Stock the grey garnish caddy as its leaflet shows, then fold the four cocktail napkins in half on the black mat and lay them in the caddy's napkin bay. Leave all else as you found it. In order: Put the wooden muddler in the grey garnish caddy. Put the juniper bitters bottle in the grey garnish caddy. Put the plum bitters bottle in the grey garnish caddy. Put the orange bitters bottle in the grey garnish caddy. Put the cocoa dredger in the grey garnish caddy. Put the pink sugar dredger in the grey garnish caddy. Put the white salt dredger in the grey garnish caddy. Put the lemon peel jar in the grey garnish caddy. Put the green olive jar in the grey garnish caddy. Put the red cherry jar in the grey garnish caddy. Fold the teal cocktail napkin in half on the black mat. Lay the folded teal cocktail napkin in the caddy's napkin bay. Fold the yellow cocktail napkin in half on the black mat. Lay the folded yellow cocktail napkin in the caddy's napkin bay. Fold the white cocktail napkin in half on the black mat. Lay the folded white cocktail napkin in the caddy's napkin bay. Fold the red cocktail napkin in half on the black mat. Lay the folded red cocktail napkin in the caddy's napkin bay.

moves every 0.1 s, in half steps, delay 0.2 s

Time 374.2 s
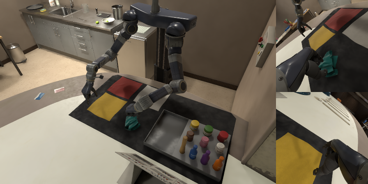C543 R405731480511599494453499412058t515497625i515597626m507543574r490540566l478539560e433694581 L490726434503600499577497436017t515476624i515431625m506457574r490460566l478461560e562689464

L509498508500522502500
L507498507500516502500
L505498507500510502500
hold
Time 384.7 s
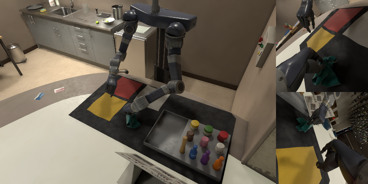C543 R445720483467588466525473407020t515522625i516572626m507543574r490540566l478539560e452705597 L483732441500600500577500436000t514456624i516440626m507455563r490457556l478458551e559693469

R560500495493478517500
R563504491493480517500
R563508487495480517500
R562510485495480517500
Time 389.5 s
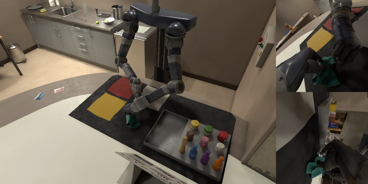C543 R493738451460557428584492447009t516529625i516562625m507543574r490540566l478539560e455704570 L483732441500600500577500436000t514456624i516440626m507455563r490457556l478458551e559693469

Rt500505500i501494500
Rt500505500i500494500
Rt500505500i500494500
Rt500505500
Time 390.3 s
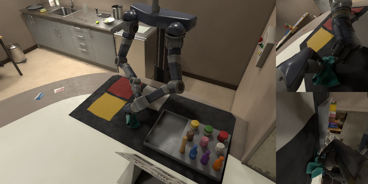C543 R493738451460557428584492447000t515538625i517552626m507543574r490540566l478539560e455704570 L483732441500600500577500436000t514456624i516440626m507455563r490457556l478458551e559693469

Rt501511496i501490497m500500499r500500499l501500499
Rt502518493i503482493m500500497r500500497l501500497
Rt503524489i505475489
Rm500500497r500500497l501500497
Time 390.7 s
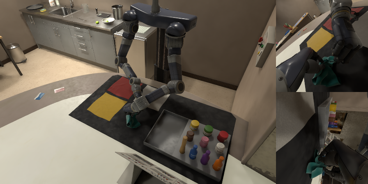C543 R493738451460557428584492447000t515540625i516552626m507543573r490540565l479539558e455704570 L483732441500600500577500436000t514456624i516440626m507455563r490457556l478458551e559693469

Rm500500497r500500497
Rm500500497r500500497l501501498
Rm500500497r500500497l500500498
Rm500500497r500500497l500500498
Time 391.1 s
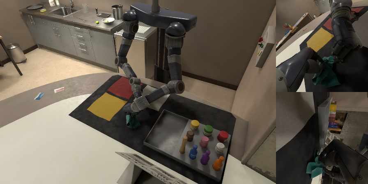C543 R493738451460557428584492447000t514540625i517550625m507544569r490540561l479540555e455704570 L483732441500600500577500436000t514456624i516440626m507455563r490457556l478458551e559693469

Rm500500497l500500498
Rm500500497r500501498l500501498
Rm500500497
Rm500501498l500501499
Rr500501499l500501499
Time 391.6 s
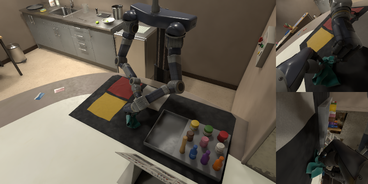C543 R493738451460557428584492447000t514540625i517550625m507544565r490540558l479540552e455704570 L483732441500600500577500436000t514456624i516440626m507455563r490457556l478458551e559693469

Rm500501499
Rr499501499l500501499
Rr499501499
Rr499502499
hold
Rr500501500
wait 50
Lt503483492i503519492m500500501r500500501l500500501
Lt502499498i501507497m500500502r500500503
Lt501517500i500492499m500501506r500502508l501502504
Lt501522500i500486500m499501510r500502505l501503507
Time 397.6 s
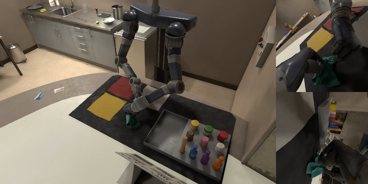C543 R493738451460557428584492447000t514540625i517550625m507545563r490543556l478542551e455704570 L483732441500600500577500436000t514456624i516440626m507455563r490457556l478458551e559693469

Lt500522500i499484501r500501503
Lt500511500i499492500m500500505r500500502
Lt500503500l500500502
Li500501500r500500502
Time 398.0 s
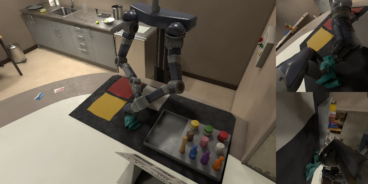C543 R493738451460557428584492447000t514540625i517550625m507545563r490543556l478542551e455704570 L483732441500600500577500436022t515479624i515427625m506456573r490459563l479461558e559693469

Lr500500502
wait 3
L502494498
L507486493
L513478486
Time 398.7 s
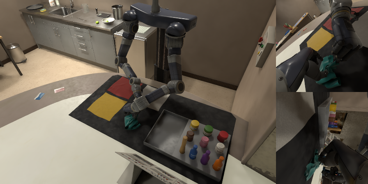C543 R493738451460557428584492447000t514540625i517550625m507545563r490543556l478542551e455704570 L483732441500600500577500436023t515480624i515427625m506456574r490459566l479461560e559693469

L516472481
L517466477
L521464475
R501496504 L525466474500498500500e512480482
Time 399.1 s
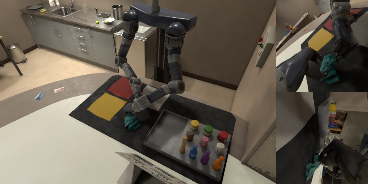C543 R493738451460557428584492447000t514540625i517550625m507545563r490543556l478542551e455704570 L486727437500600500577500436023t515480624i515427625m506456574r490459566l479461560e560690466

R501494504 L531470477500494500500e519484487
R503490507 L543472480500486500500
R502486509 L553472479500480500500
R502484509 L559474479500478500500
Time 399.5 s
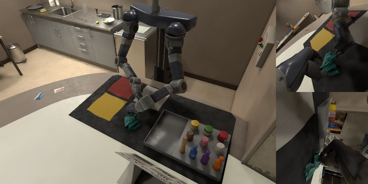C543 R493737451460557428584492447000t514540625i517550625m507545563r490543556l478542551e455704570 L491721431500600500579500438023t515480624i515427625m506456574r490459566l479461560e562688463

R502484509 L561476479500476500500
R502482509 L557476480500478502500
R502482509 L552478483500480502500
R501482506 L545480486500482500500
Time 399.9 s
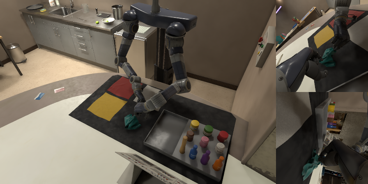C543 R494734453460557428584492447000t514540625i517550625m507545563r490543556l478542551e454704571 L505715425499600500589501454023t515480624i515427625m506456574r490459566l479461560e571689467

R499480506 L537484489500486500500
R497478506502502498500 L526488493500490500500
R495474505505502495500 L519492495500492500500
R491464502505504493500 L510494500
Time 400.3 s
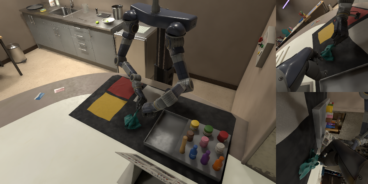C543 R494730454460557428584492447000t514540625i517550625m507545563r490543556l478542551e453703570 L514711421498600500594502465023t515480624i515427625m506456574r490459566l479461560e575690468

R486452501508504491500
R481442503510504490500
R479436502512506488500
R482432501512506488500
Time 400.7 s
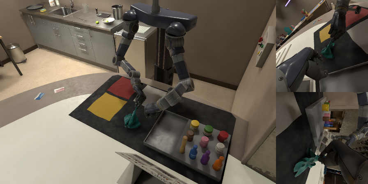C543 R492721454462563433582490444000t514540625i517550625m507545563r490543556l478542551e447700566 L516710421498600500595502468023t515480624i515427625m506456574r490459566l479461560e576690469

R484432501512506488500
R482432499514506488500
R482432497515506486500
R487432493515506485500
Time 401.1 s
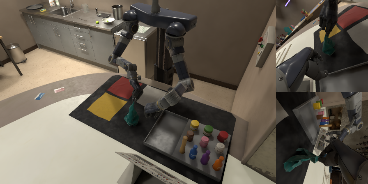C543 R487708454465573441579488439000t514540625i517550625m507545563r490543556l478542551e441692558 L516710421498600500595502467023t515480624i515427625m506456574r490459566l479461560e576690469

R490432490517508485500
R490430488517508485500
R492430488517508483500
R492436490517508483500
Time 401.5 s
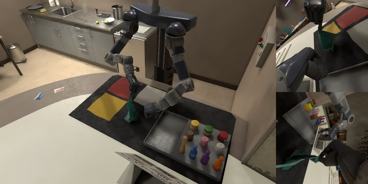C543 R485695452470582451575488435000t514540625i517550625m507545563r490543556l478542551e438685551 L516710421498600500595502467023t515480624i515427625m506456574r490459566l479461560e576690469

R491440492515508485500
R493448493512506488500
R495458495510504490500
R496470497507504493500
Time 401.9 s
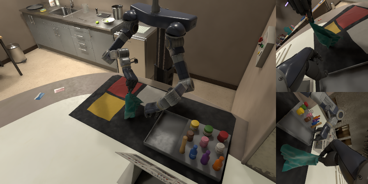C543 R483680449479591464569488428000t514540625i517550625m507545563r490543556l478542551e437673540 L516710421498600500595502467023t515480624i515427625m506456574r490459566l479461560e576690469

R498478500505504495500
R498488502503502496500
hold
hold
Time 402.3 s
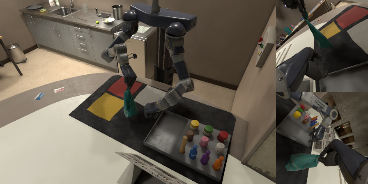C543 R483674448483594470566488426000t514540625i517550625m507545563r490543556l478542551e437669537 L516710421498600500595502467023t515480624i515427625m506456574r490459566l479461560e576690469

R500498502
hold
hold
hold
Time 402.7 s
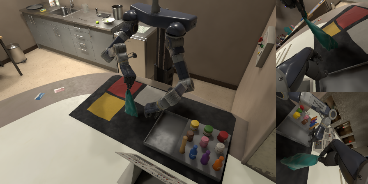C543 R483674448483594470566488426000t514540625i517550625m507545563r490543556l478542551e437669537 L516710421498600500595502467023t515480624i515427625m506456574r490459566l479461560e576690469

hold
hold
hold
hold
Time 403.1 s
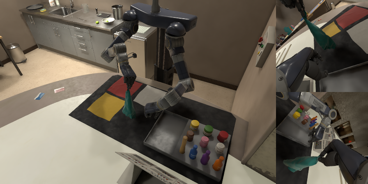C543 R483674448483594470566488426000t514540625i517550625m507545563r490543556l478542551e437669537 L516710421498600500595502467023t515480624i515427625m506456574r490459566l479461560e576690469

hold
hold
hold
hold
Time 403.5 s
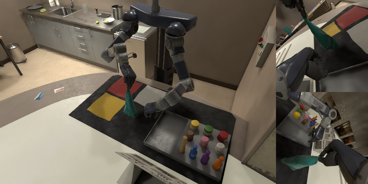C543 R483674448483594470566488426000t514540625i517550625m507545563r490543556l478542551e437669537 L516710421498600500595502467023t515480624i515427625m506456574r490459566l479461560e576690469

hold
hold
hold
hold
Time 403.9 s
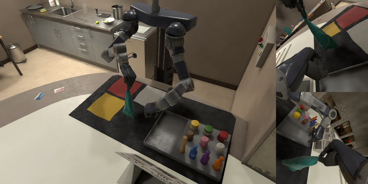C543 R483674448483594470566488426000t514540625i517550625m507545563r490543556l478542551e437669537 L516710421498600500595502467023t515480624i515427625m506456574r490459566l479461560e576690469

hold
hold
hold
hold
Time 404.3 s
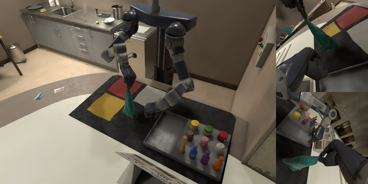C543 R483674448483594470566488426000t514540625i517550625m507545563r490543556l478542551e437669537 L516710421498600500595502467023t515480624i515427625m506456574r490459566l479461560e576690469

hold
hold
hold
hold
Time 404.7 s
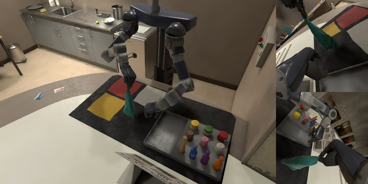C543 R483674448483594470566488426000t514540625i517550625m507545563r490543556l478542551e437669537 L516710421498600500595502467023t515480624i515427625m506456574r490459566l479461560e576690469

hold
hold
hold
hold
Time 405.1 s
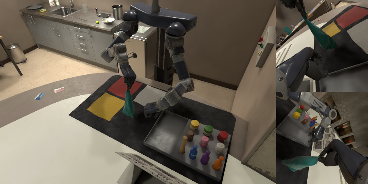C543 R483674448483594470566488426000t514540625i517550625m507545563r490543556l478542551e437669537 L516710421498600500595502467023t515480624i515427625m506456574r490459566l479461560e576690469

hold
hold
hold
hold
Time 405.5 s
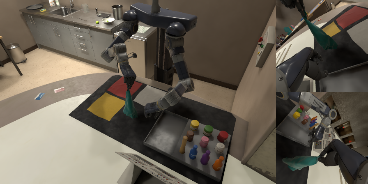C543 R483674448483594470566488426000t514540625i517550625m507545563r490543556l478542551e437669537 L516710421498600500595502467023t515480624i515427625m506456574r490459566l479461560e576690469

hold
hold
hold
hold
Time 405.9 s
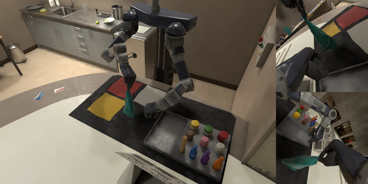C543 R483674448483594470566488426000t514540625i517550625m507545563r490543556l478542551e437669537 L516710421498600500595502467023t515480624i515427625m506456574r490459566l479461560e576690469

hold
hold
hold
hold
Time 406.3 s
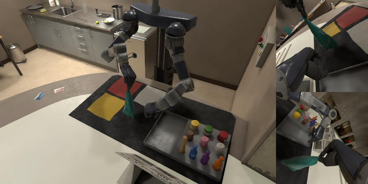C543 R483674448483594470566488426000t514540625i517550625m507545563r490543556l478542551e437669537 L516710421498600500595502467023t515480624i515427625m506456574r490459566l479461560e576690469

hold
hold
hold
hold
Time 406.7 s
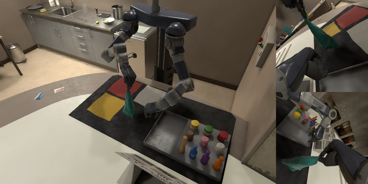C543 R483674448483594470566488426000t514540625i517550625m507545563r490543556l478542551e437669537 L516710421498600500595502467023t515480624i515427625m506456574r490459566l479461560e576690469

hold
hold
hold
hold
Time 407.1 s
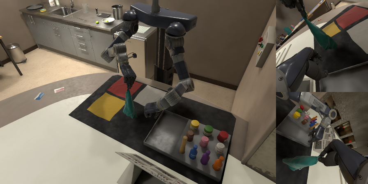C543 R483674448483594470566488426000t514540625i517550625m507545563r490543556l478542551e437669537 L516710421498600500595502467023t515480624i515427625m506456574r490459566l479461560e576690469

hold
hold
hold
hold
hold
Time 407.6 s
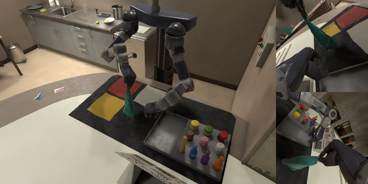C543 R483674448483594470566488426000t514540625i517550625m507545563r490543556l478542551e437669537 L516710421498600500595502467023t515480624i515427625m506456574r490459566l479461560e576690469

hold
hold
R497498504500506500500
R495498503498512498500
R496498501496518497500e498500502
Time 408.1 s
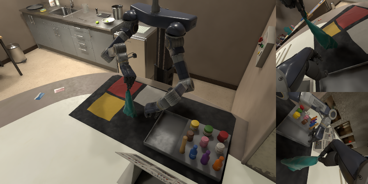C543 R483674448483594470566488426000t514540625i517550625m507545563r490543556l478542551e437669537 L516710421498600500595502467023t515480624i515427625m506456574r490459566l479461560e576690469

R494496501496524497500
R490494498495528495500
R492496499495532493500
R492496499495532495500
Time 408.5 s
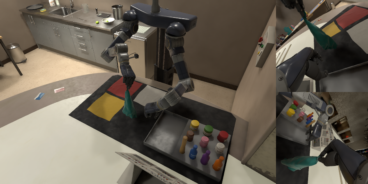C543 R481674447481594471553485417000t514540625i517550625m507545563r490543556l478542551e437670537 L516710421498600500595502467023t515480624i515427625m506456574r490459566l479461560e576690469

R492496499495532495500
R492496499495532495500
R490496498495534495500
R490494498495534495500
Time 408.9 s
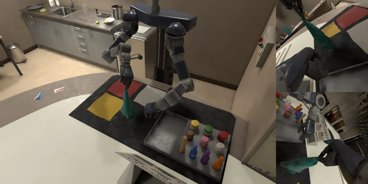C543 R480673446479594472534480408000t514540625i517550625m507545563r490543556l478542551e439671536 L516710421498600500595502467023t515480624i515427625m506456574r490459566l479461560e576690469

R490494498495532495500
R490496498495532495500
R490496498495532495500
R490496498495532495500e515490485
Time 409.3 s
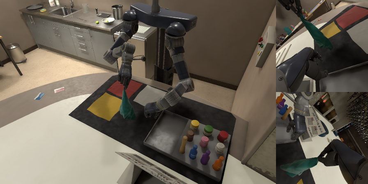C543 R477672445476594475506476403000t514540625i517550625m507545563r490543556l478542551e443671533 L516710421498600500595502467023t515480624i515427625m506456574r490459566l479461560e576690469

R490494498495532495500e515486483
R492494499495532495500
R492496499495534495500
R490496498497534495500
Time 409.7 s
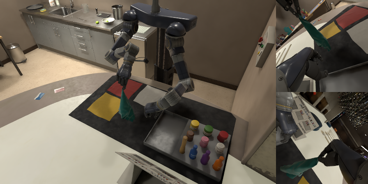C543 R475672444474594477484473405000t513540625i517550625m507545563r490543556l478542551e446670531 L516710421498600500595502467023t515480624i515427625m506456574r490459566l479461560e576690469

R490494498497532495500
R490494498495532495500
R490496498495532495500
R490496498495532495500
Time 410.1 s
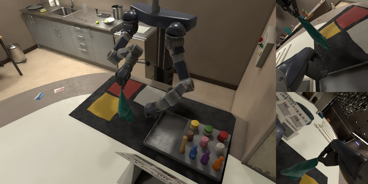C543 R473671443473594481460471413000t513540625i517550625m507545563r490543556l478542551e451668527 L516710421498600500595502467023t515480624i515427625m506456574r490459566l479461560e576690469

R490494498495532495500
R490494498495532495500
R490494498495534495500
R490496498495534495500
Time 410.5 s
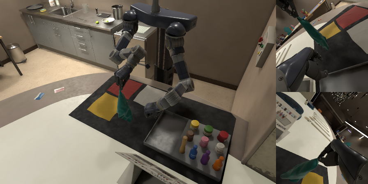C543 R471671442473595484439470427000t513540625i517550625m507545563r490543556l478542551e456665524 L516710421498600500595502467023t515480624i515427625m506456574r490459566l479461560e576690469

R490496498495532495500
R490496498497530495500
R492496499497528495500
R492494500496524497500
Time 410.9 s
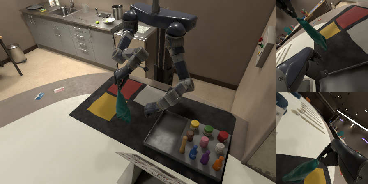C543 R469670441473596487421471445000t513540625i517550625m507545563r490543556l478542551e462662520 L516710421498600500595502467023t515480624i515427625m506456574r490459566l479461560e576690469

R494496501496518497500
R496496501496514497500
R497498504498510500500
R497498504498506500500
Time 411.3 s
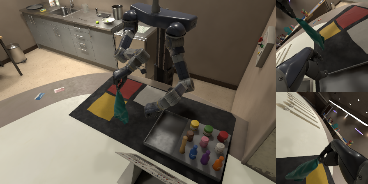C543 R467669440474596490412472461000t513540625i517550625m507545563r490543556l478542551e467658518 L516710421498600500595502467023t515480624i515427625m506456574r490459566l479461560e576690469

R499498504
R501498504500500500500
hold
hold
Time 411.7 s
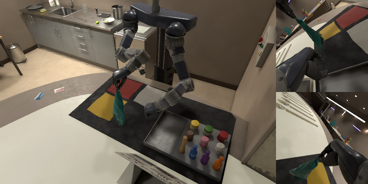C543 R467669440474596490410472466000t513541625i517550625m507545563r490543556l478542551e468657518 L516710421498600500595502467023t515480624i515427625m506456574r490459566l479461560e576690469

R499498504
hold
hold
hold
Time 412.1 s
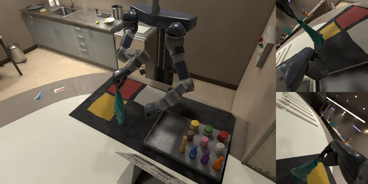C543 R467669440474596491410472466000t513541625i517550625m507545563r490543556l478542551e468657517 L516710421498600500595502467023t515480624i515427625m506456574r490459566l479461560e576690469

hold
hold
hold
hold
